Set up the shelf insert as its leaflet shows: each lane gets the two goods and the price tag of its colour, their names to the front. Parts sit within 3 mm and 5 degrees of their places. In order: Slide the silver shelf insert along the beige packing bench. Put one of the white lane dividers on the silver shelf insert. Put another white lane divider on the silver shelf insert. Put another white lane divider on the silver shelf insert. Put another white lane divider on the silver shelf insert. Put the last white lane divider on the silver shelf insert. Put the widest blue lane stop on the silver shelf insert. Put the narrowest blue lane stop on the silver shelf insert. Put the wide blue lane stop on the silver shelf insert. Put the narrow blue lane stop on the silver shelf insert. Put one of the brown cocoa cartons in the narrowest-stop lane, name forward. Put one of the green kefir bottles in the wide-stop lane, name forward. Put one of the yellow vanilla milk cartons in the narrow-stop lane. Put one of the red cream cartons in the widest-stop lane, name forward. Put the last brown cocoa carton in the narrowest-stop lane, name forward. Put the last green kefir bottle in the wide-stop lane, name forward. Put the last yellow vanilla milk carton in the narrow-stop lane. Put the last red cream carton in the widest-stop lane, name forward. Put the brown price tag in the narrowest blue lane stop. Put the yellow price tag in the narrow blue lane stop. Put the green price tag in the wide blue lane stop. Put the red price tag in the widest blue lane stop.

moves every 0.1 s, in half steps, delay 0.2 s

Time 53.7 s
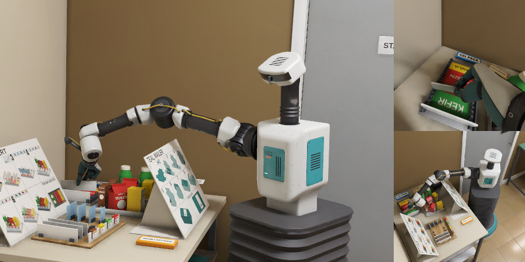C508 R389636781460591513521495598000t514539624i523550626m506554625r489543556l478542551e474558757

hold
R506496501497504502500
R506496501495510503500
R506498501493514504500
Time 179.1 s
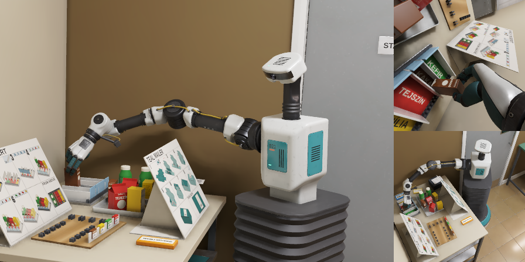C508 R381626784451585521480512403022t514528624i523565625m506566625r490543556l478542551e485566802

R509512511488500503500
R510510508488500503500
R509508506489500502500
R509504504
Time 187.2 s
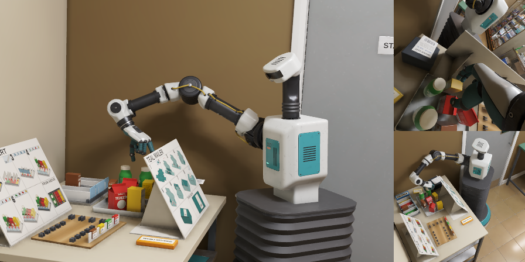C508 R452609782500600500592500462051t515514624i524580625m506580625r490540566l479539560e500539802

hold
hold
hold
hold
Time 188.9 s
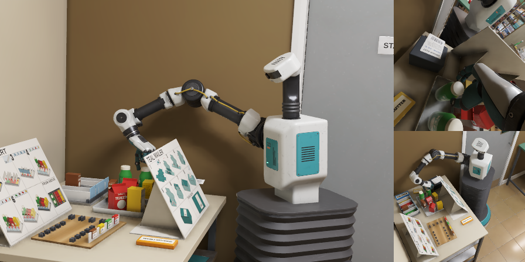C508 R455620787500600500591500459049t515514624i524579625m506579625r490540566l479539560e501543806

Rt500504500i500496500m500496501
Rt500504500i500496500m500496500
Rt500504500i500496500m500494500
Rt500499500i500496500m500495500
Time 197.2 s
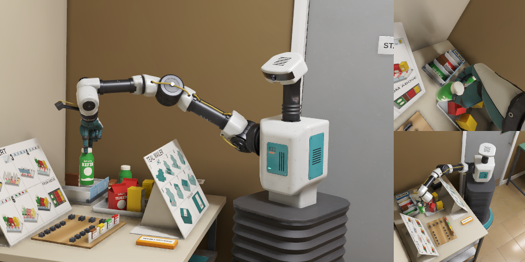C508 R402595745500600500490500599030t515524624i524569625m506569625r490543556l478541551e479536749

R465486539503462501500
R468486539503462501500
R469486541502460499500
R468486539503460498500
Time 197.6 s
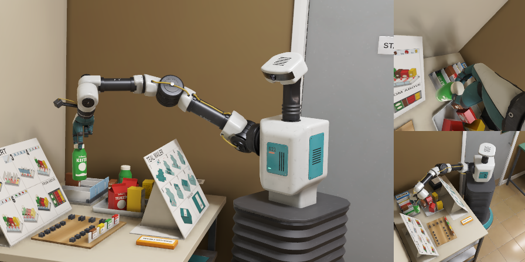C508 R393593753501600501462499592030t515524624i524569625m506569625r490543556l478541551e479537755

R470490538506462498500
R473494536507462500500
R477498534509462499500
R480502532510464496500
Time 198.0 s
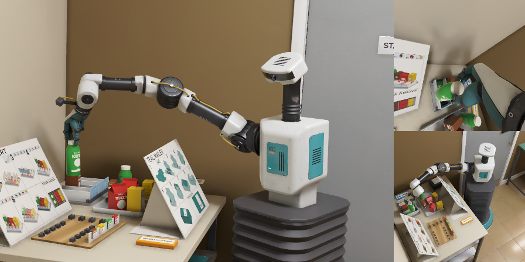C508 R384591763502600505434498575030t515524624i524569625m506569625r490543556l478541551e479541762

R484508527510470496500t501517495i498490497
R489512519508474497500
R493512512508480497500
R499504506504488500500
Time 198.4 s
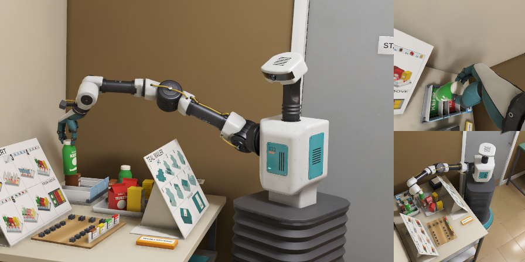C508 R380593769503599511419496559030t515524624i524569625m506569625r490543556l478541551e478543764

R506498501
hold
hold
hold
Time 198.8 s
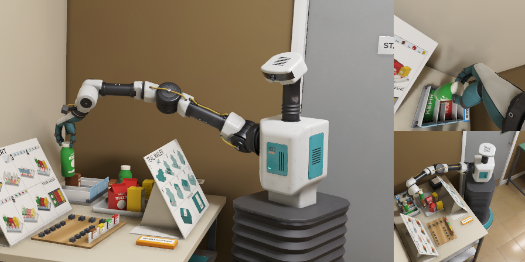C508 R378595771503599515414495550030t515523624i523569625m506569625r490543556l478541551e478545765

hold
hold
hold
hold
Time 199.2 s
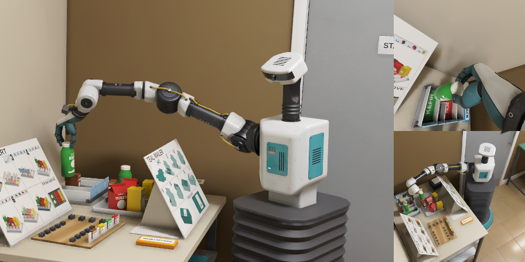C508 R378595771503599515414495550030t515523624i523569625m506569625r490543556l478541551e478545766

R506510498502498499500
R506526498
R506538498503496498500
R506538498504496500500
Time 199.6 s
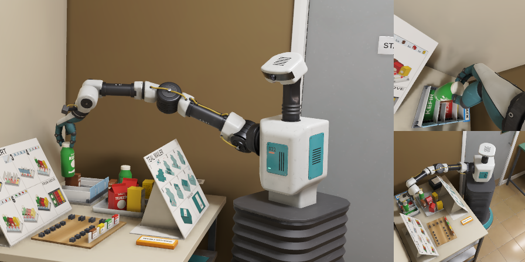C508 R378597770503599516413495550030t515523624i523569625m506569625r490543556l478541551e477546766

R506532498504496500500t500518496i499491498
R508524497
R507514496
R507508496
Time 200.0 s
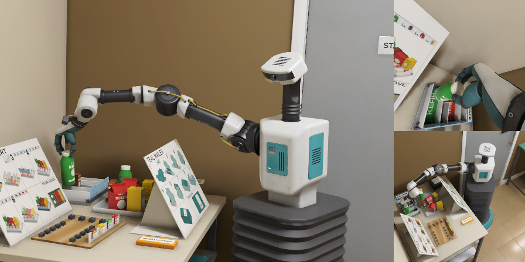C508 R378605770503598518412494548030t515523624i523569625m506569625r490543556l478541551e477547766

R505506497
R504504500
R507502503498500501500
R507504507494500502500
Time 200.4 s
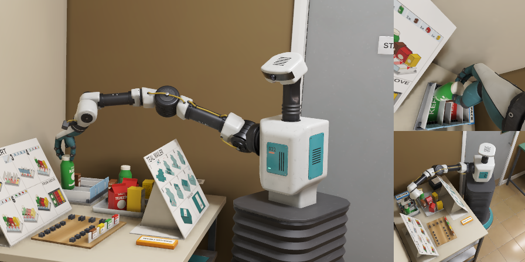C508 R378609770504598518412494547030t514523624i523569625m506569625r490543556l478541551e476548766

R510514515489500502500
R511524521483500504500
R511528524482500505500
R510526520483500504500
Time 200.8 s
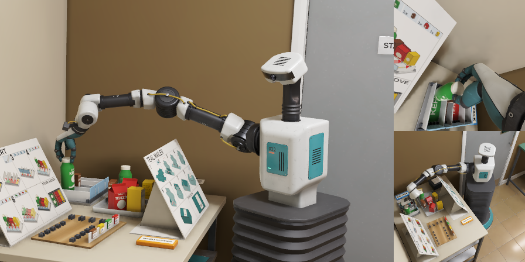C508 R378612772503599513412496548030t514523624i523569625m506569625r490543556l478541551e477551771

R508514512
R507504503
R506498498
R509498499
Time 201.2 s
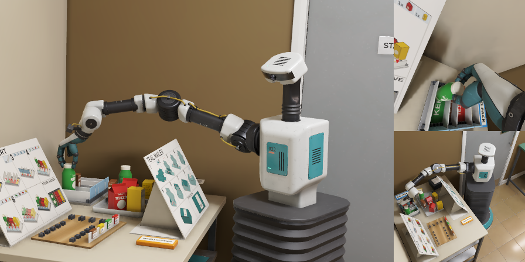C508 R379618775501600503412499548030t514523624i523569625m506569625r490543556l478541551e478553776

R507498500
R507500500
hold
hold
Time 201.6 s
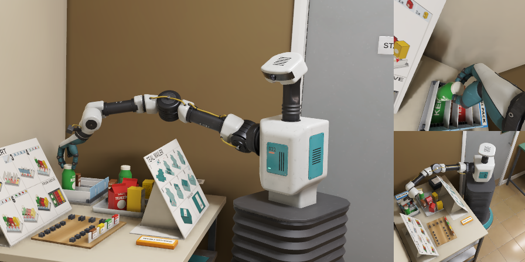C508 R379618775501600503412499548030t514523624i523569625m506569625r490543556l478541551e478554776

R504494500t503518496
hold
hold
hold
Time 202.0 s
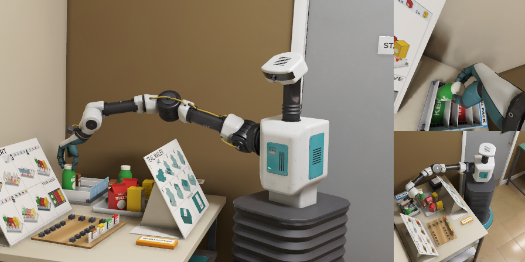C508 R379618775501600504412499548030t513523624i523569625m506569625r490543556l478541551e478554776

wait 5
Rt501509498i499495499m500496499
Rt499500500i500499500m500499500
Rt500498500i500502500m500502500
Rt500496500i500504500m500504500
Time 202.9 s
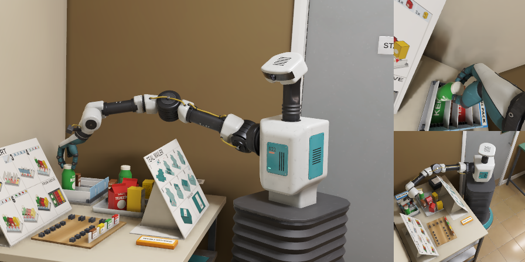C508 R379618775501600503412499548031t514523624i523569625m506569625r490543556l478541551e478554775

Rt501491500i500511500m500511500r500499502l500499501
Rt501483500i500519500m500521499r500500504l501497503
Ri500515500m500516500r500499504l500498505
Rm500508500l500499503
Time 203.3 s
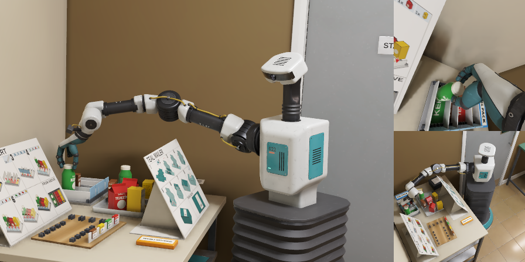C508 R379618775501600503412499548054t514513625i523581626m506582626r490542558l478540552e478554775

Rr500497504l500500502
Rr500498504l501500502
R501494490501502502500r500499504
R491494470502508506500t500501500l500500502
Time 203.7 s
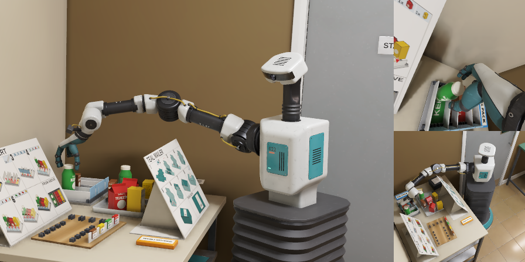C508 R379618775501600503412499548071t515504624i523589625m506590625r490540562l478539556e478554775

R491492444503514508500m501499500r500500502l500500502
R504494421503520505500
R529494412503526501500
R557496418502528496500l500500501
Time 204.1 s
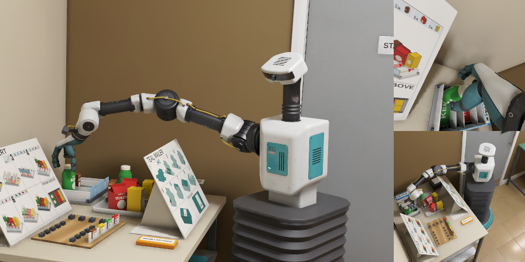C508 R377618767498600505416495554070t515504624i523589625m506590625r490540566l479539559e476552769

R576496430501530494500
R586496441500530493500
R590496447500528493500
R593496448500528493500
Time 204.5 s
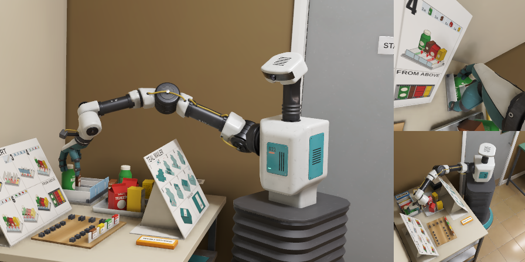C508 R388618750501600507429496570070t515504624i523589625m507589625r490540566l478539560e476545760

R594496450500528493500
R595496451500528493500
R595496456501526494500
R592496458501526494500
